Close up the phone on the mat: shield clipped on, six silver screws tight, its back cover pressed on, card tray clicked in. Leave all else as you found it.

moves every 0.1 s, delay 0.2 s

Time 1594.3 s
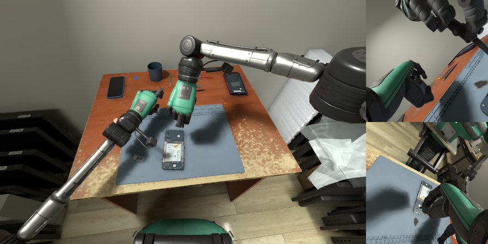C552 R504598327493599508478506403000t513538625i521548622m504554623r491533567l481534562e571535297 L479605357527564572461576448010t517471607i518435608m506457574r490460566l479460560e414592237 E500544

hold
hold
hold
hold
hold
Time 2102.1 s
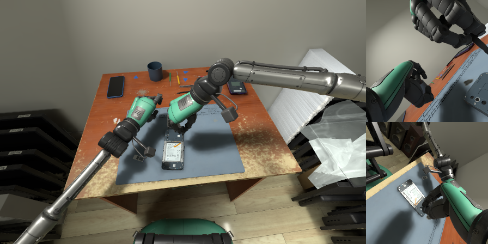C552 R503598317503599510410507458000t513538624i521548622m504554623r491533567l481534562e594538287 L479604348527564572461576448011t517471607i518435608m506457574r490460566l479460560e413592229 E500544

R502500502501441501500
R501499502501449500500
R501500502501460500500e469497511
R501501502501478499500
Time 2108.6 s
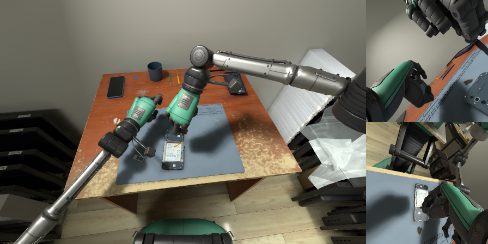C552 R503599319496599510451506413000t513538624i521548622m504554623r491533567l481534562e582539293 L479605348527564572461576448011t517471607i518435608m506457574r490460566l479460560e413592229 E500544

R500500499500503500500
R500500500
hold
hold
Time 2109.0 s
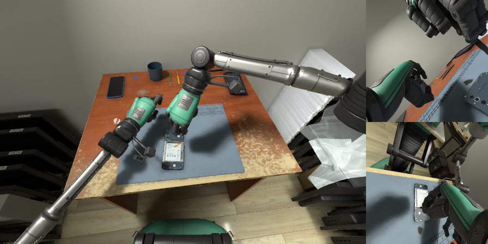C552 R503599318496599510448506415000t513538624i521548622m504554623r491533567l481534562e583539292 L479605348527564572461576448011t517471607i518435608m506457574r490460566l479460560e413592229 E500544

R500500500500502500500
R500500500500503500500
R500499500500503500500
hold
hold
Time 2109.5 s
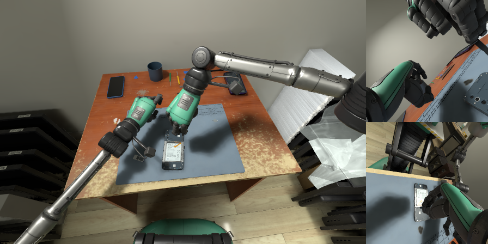C552 R503599318497599510446506416000t513538624i521548622m504554623r491533567l481534562e584540292 L479605348527564572461576448011t517471607i518435608m506457574r490460566l479460560e413592229 E500544

hold
R500500499500502500500
R500500499500503500500
R500500499500503500500
hold
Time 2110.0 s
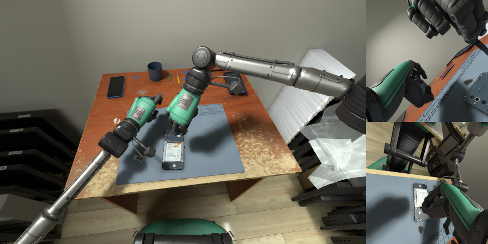C552 R503599318497599510443506418000t513538624i521548622m504554623r491533567l481534562e584540292 L479605348527564572461576448011t517471607i518435608m506457574r490460566l479460560e413592229 E500544

hold
R500500500500502500500
R500500500500503500500
R500499500500503500500
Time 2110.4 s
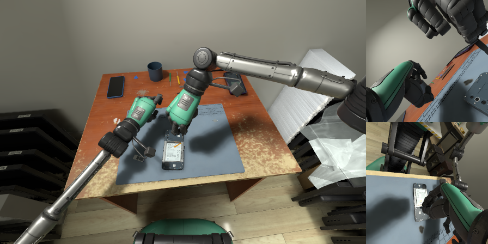C552 R503599318497599510442506419000t513538624i521548622m504554623r491533567l481534562e585540292 L479605348527564572461576448011t517471607i518435608m506457574r490460566l479460560e413592229 E500544

hold
hold
hold
R500500500500502500500
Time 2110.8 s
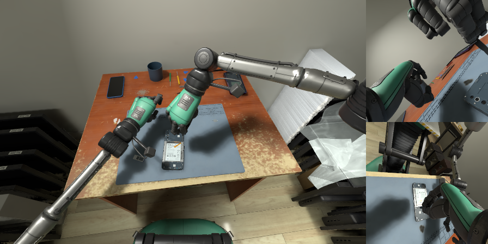C552 R503599318498599510439506421000t513538624i521548622m504554623r491533567l481534562e585540291 L479605348527564572461576448011t517471607i518435608m506457574r490460566l479460560e413592229 E500544

R499500500500503500500
R500500499500503500500
hold
hold
hold
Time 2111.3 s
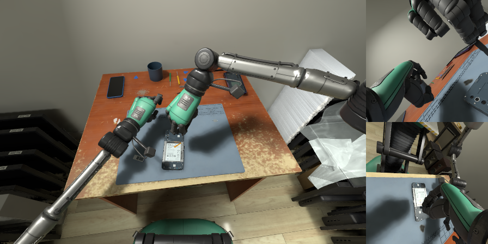C552 R503599318498599510437506423000t513538624i521548622m504554623r491533567l481534562e586540291 L479605348527564572461576448011t517471607i518435608m506457574r490460566l479460560e413592229 E500544

R500500500500502500500
R499500500500503500500
R500499500500503500500
R500499500
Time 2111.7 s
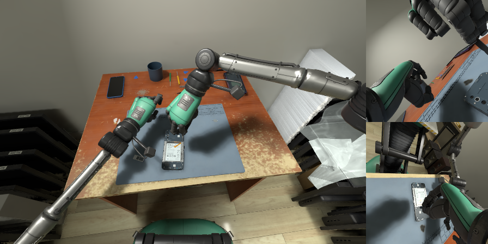C552 R503599318498599510435506424000t513538624i521548622m504554623r491533567l481534562e586540291 L479605348527564572461576448011t517471607i518435608m506457574r490460566l479460560e413592229 E500544

hold
hold
R500500500
R500501500
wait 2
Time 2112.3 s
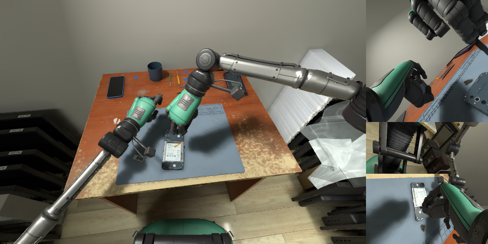C552 R503599318498599510434506425000t513538624i521548622m504554623r491533567l481534562e587540291 L479605348527564572461576448011t517471607i518435608m506457574r490460566l479460560e413592229 E500544

hold
R501501500
hold
hold
hold
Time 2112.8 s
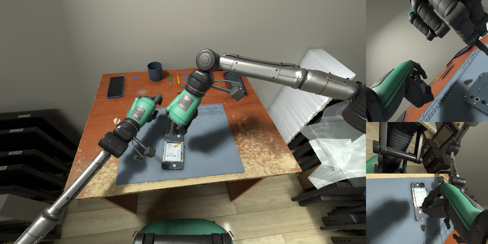C552 R503599318498599510434506425000t513538624i521548622m504554623r491533567l481534562e587540291 L479605348527564572461576448011t517471607i518435608m506457574r490460566l479460560e413592229 E500544

R500501500500503500500
R500501500500506500500
R500501499500510500500
R499501499500512500500e508496497
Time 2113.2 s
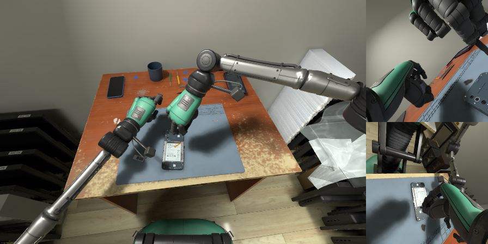C552 R503599318499599510430506429000t513538624i521548622m504554623r491533567l481534562e588540290 L479605348527564572461576448011t517471607i518435608m506457574r490460566l479460560e413592229 E500544

R499500499500513500500
R499500499500513500500
R499501499500513500500
R499501500500513500500
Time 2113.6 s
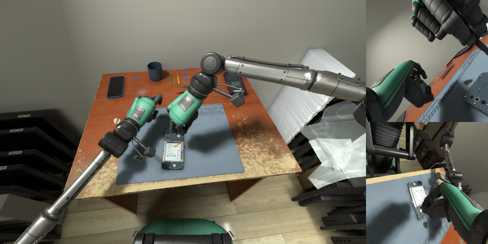C552 R503599318500599510420507441000t513538624i521548622m504554623r491533567l481534562e591539289 L479605348527564572461576448011t517471607i518435608m506457574r490460566l479460560e413592229 E500544

R499501499499511500500
R500501500499509500500
R500501500500505500500
hold
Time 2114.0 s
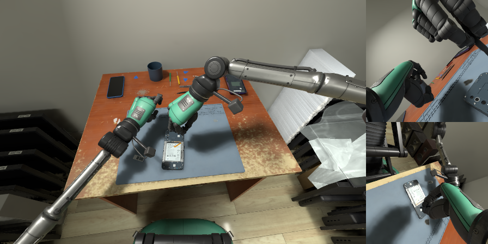C552 R503599318502600510412506454000t513538624i521548622m504554623r491533567l481534562e593539288 L479605348527564572461576448011t517471607i518435608m506457574r490460566l479460560e413592229 E500544

hold
R499501499500504499500
R499501499500509499500
R499500499499514500500
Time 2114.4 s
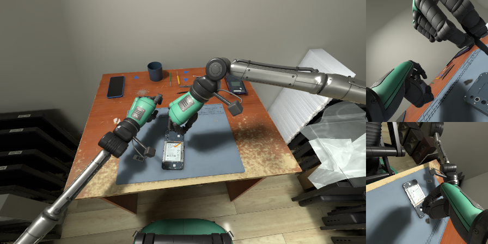C552 R502599318503599510410507457000t513538624i521548622m504554623r491533567l481534562e594538287 L479605348527564572461576448011t517471607i518435608m506457574r490460566l479460560e413592229 E500544

R499500499499518500500
R498501499500519500500e508494496
R498501500500519500500
R498501500500519500500
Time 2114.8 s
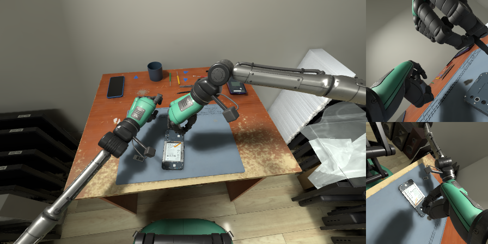C552 R502599317505599509402507481000t513538624i521548622m504554623r491533567l481534562e596537286 L479605348527564572461576448011t517471607i518435608m506457574r490460566l479460560e413592229 E500544

R499500500500520500500
R499500500500520500500
R499501500500519500500e502494499
R498501501500519500500
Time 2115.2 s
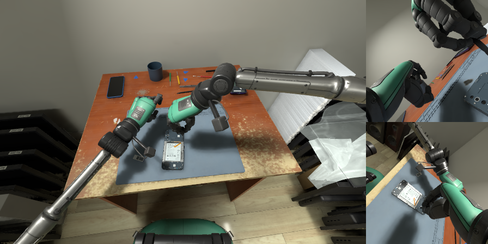C552 R501599317507600507401507509000t513538624i521548622m504554623r491533567l481534562e599535285 L479605348527564572461576448011t517471607i518435608m506457574r490460566l479460560e413592229 E500544

R499501501499519499500
R499501500499517500500
R499501500500513500500
R500501500500507500500
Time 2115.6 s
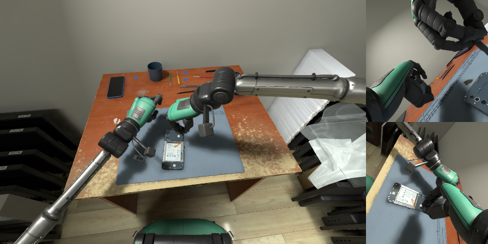C552 R501599318509600504406507532000t513538624i521548622m504554623r491533567l481534562e599534285 L479605348527564572461576448011t517471607i518435608m506457574r490460566l479460560e413592229 E500544

hold
hold
hold
R500501500500505499500
R500501500500510499500
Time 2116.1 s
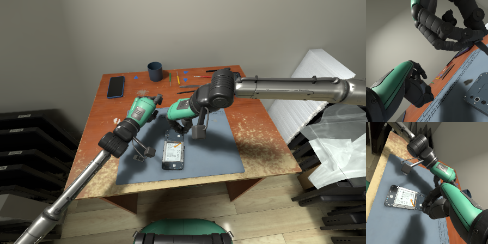C552 R501599318509600504407507536000t513538624i521548622m504554623r491533567l481534562e599534285 L479605348527564572461576448011t517471607i518435608m506457574r490460566l479460560e413592229 E500544

R499501500500514500500
R499501500499517500500
R499501501499519500500e496502503
R499501501500519499500
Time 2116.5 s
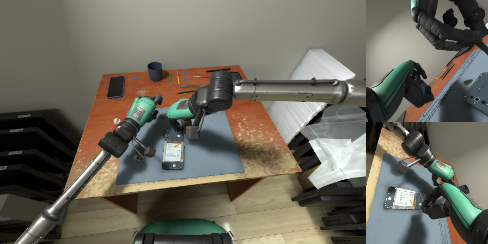C552 R500599318509600502413507549000t513538624i521548622m504554623r491533567l481534562e598535285 L479605348527564572461576448011t517471607i518435608m506457574r490460566l479460560e413592229 E500544

R499501501500519499500
R499501501500520500500
R500501501499520500500
R500501500499519499500
